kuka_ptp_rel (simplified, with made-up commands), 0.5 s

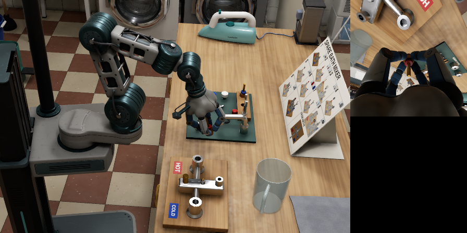R joints 14 8 -24 137 -11 51 -89, 492 -99 158, 30 1 -95, 22 97 8, 20, tips 0 -19 156, 19 0 157, 0 20 157, -20 0 157. Torso joints 579. Base. Camera 187 -1316 1221, 12 77 -63, 99 -13 3

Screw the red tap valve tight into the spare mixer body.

PTP_REL {A1 2.64, A2 -0.59, A3 12.34, A4 -4.47, A5 10.26, A6 5.95, A7 -5.39}
GRIP(4.9)
